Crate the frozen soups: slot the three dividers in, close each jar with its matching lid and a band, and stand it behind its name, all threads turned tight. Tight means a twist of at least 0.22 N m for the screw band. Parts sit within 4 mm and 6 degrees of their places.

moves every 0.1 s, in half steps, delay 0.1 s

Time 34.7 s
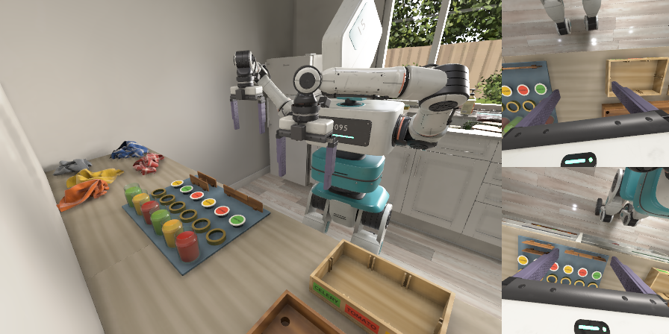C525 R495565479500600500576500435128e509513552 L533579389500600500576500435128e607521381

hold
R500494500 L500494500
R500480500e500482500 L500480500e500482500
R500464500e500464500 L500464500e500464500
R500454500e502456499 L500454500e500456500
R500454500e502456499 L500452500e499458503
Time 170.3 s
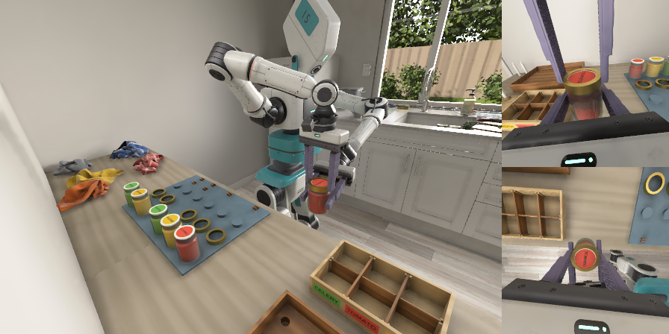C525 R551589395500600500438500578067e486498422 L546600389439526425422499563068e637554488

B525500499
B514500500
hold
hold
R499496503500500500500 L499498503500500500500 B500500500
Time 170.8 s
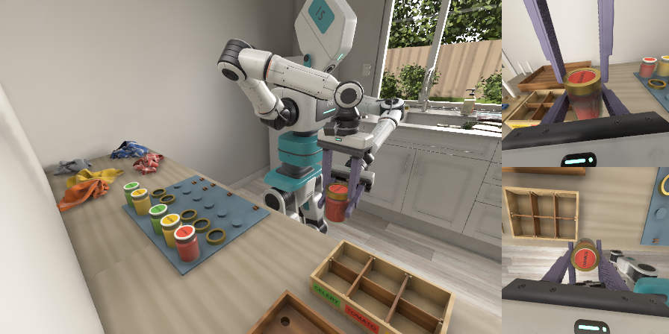C525 R557588388500600500438500578067e491498417 L552600382439526425422499563068e642554483

hold
hold
hold
hold
hold
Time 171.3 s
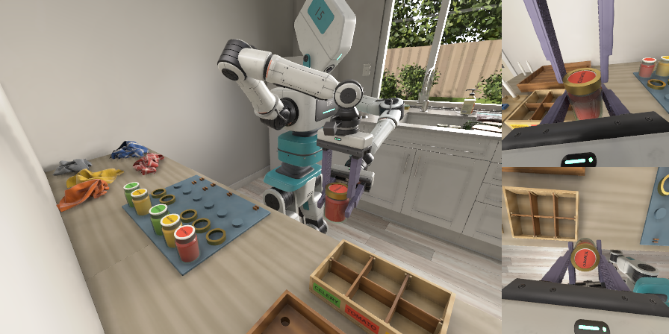C525 R557588388500600500438500578067e491498417 L552600382439526425422499563068e642554483

hold
hold
L500500500500500500531
L500500500
hold
R497498499
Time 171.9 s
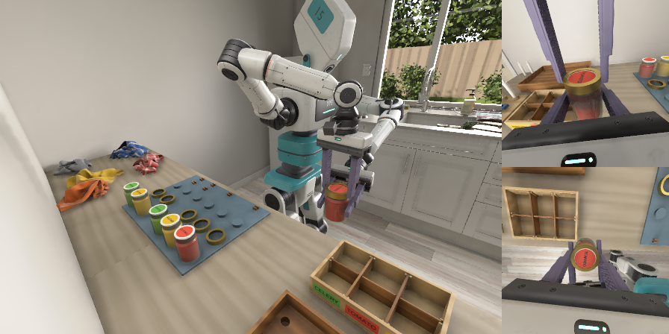C525 R557588388500600500438500578067e492498417 L552600382439526425422499563078e642555483

R488496485
R474496467497498499500
R454498443
R441500422500496500500
R459506400501494502500
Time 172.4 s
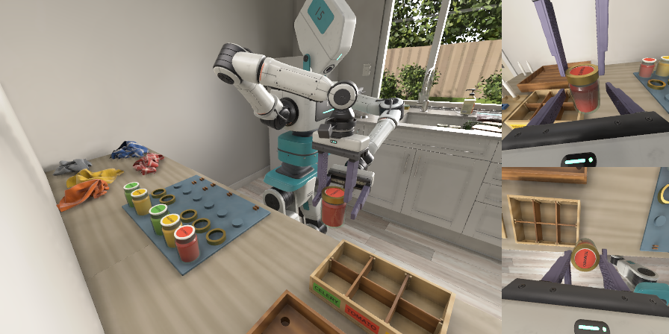C525 R549588378501600500437501578067e486503416 L552600382439526425422499563099e642555483

R488516387501494502500
R523522384498494501500
R549528388496494500500
R556528396
R553524406497496499500
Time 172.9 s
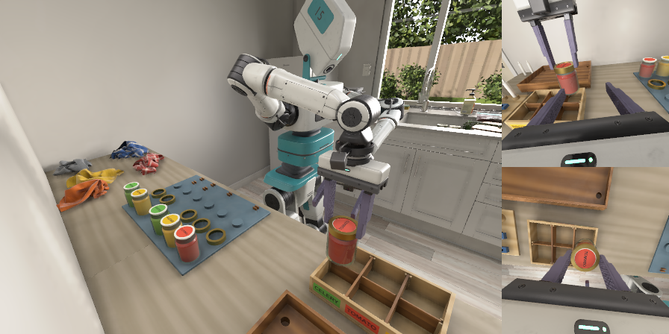C525 R552595348500600501433499574067e507511402 L552600382439526425422499563099e642554482

R542518432
R527512459497496499500
R516502481
hold
R503498501500500500500
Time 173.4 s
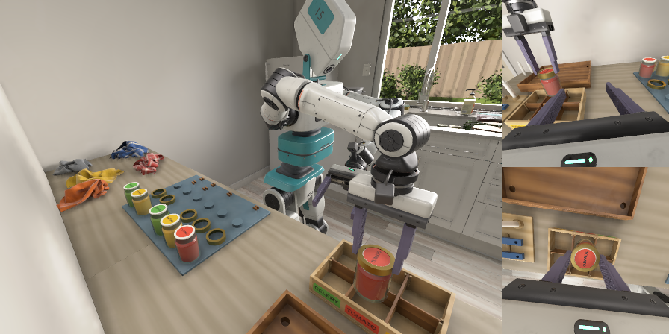C525 R559598335501600500431501572067e519517397 L552600382439526425422499563099e642554483

hold
hold
hold
R503508497
R504524494501500502500
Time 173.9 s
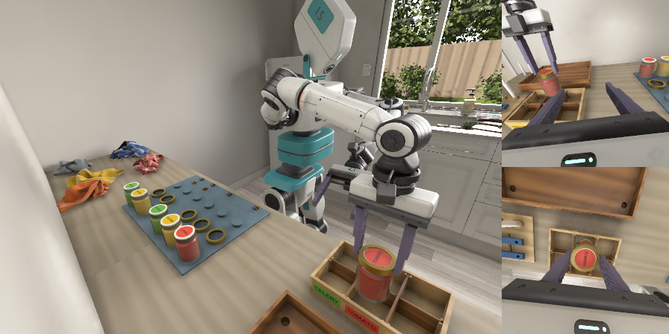C525 R560600334500600500431500572067e520518397 L552600382439526425422499563099e642555483

R505544496
R502556499
R498552501
R498540501
R501526502
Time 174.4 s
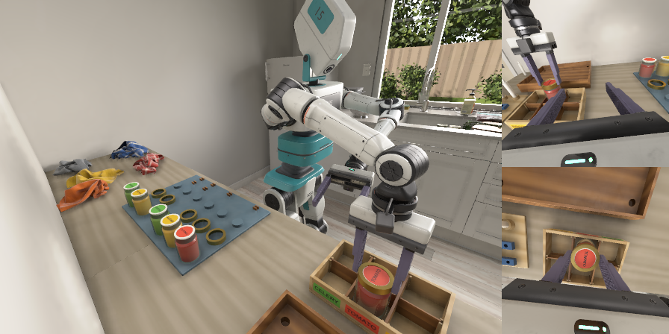C525 R560613334500600500431500572067e522524395 L552600382439526425422499563099e642554483

R501520502500502500511
R500510500
R500502500
hold
hold
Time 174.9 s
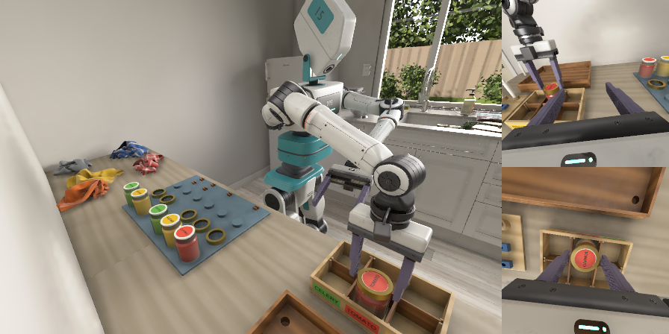C525 R560616334500600500432500573078e523525394 L552600382439526425422499563099e642555483

hold
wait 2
R498484501500498500500
R495466504500496500500
R476456516500482500500e457474511
R452458532500464500505
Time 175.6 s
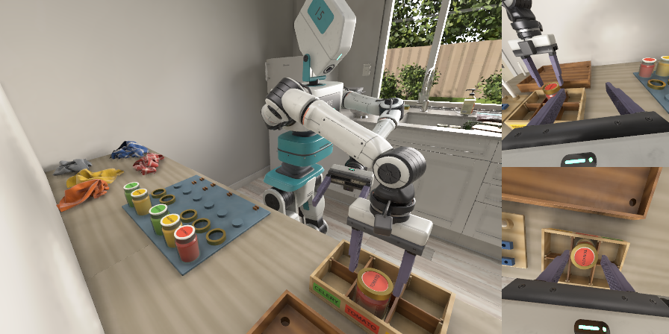C525 R558610335500600500427500568078e518521396 L552600382439526425422499563099e642555483

R426474546500444500500
R408492560500430500500
R403502566502424499500
R405504565503426501500e374538541
R425502551501442502500e400550535
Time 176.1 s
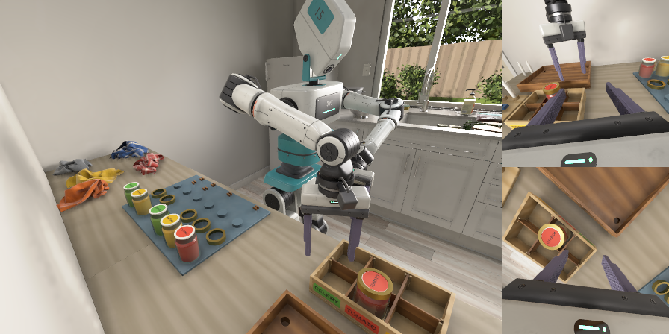C525 R532607352501600499400501505083e485521405 L552600382439526425422499563099e642555483

R449502535501462502500e433548526
R461502526501470504500e453546518
R460500524501472504500e457544521
R461500526503472501500e463524525
R462500528503468501500e472492528
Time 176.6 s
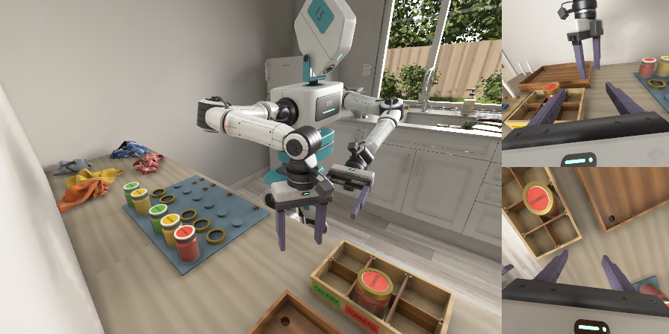C525 R523607359500600500402500478083e469533412 L552600382439526425422499563099e642555483

R454500531501464502500e475456540
R447500534501462502500e480436547
R446500536500462500500
R436502545500452500500
R415502557501434502500
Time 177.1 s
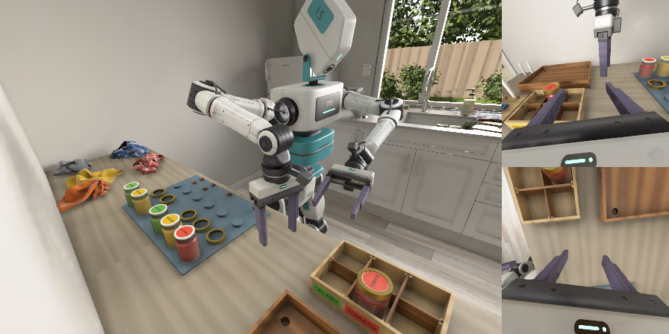C525 R508607369500600499419500442083e463519426 L552600382439526425422499563099e642555483

R402502567501424502500
R399502570503420501500e464478594
R399502570503420501500e465494596
R400502567503422501500e472500593
R410502561503428501500
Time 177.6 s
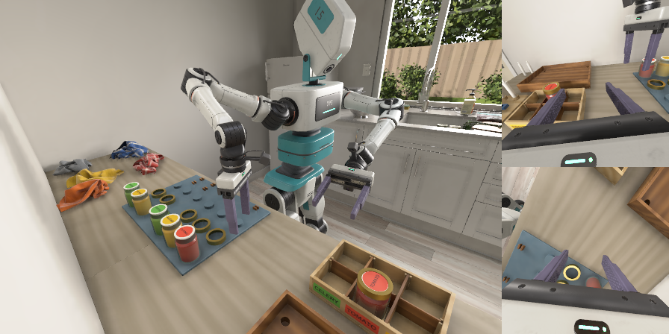C525 R478608389501600500486500401083e454513453 L552600382439526425422499563099e642555483

R424502552501440502500
R442502538501454504500
R463500525501470504500
R479500513501484502500
R491500506
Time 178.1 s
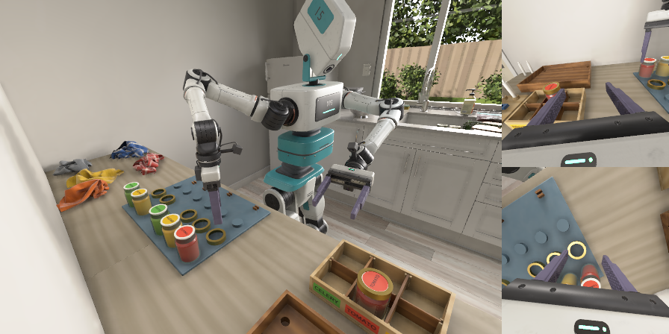C525 R467608397500600499518499402083e451514466 L552600382439526425422499563099e642555483

hold
hold
hold
hold
hold
R501500497
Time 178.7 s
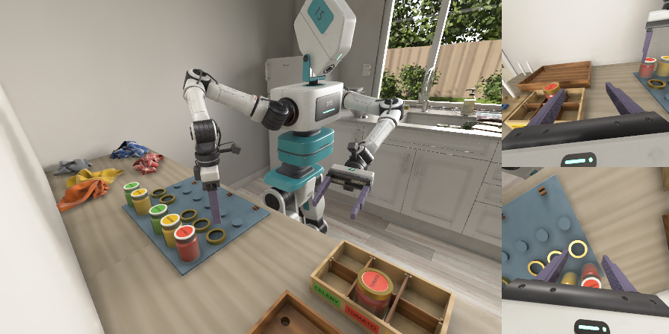C525 R466608397500600500518500402083e451514466 L552600382439526425422499563099e642555483

hold
hold
hold
B497500500
B487500500
B473500500
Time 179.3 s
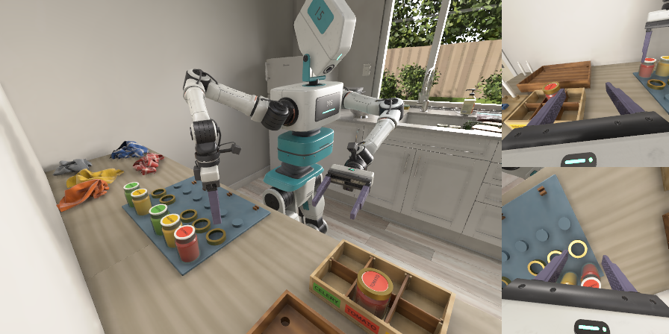C525 R465608398500600500518500402083e450514467 L551600383439526425422499563099e641555484

B460500500
B450500500
B443500500
B441500500
B442500500
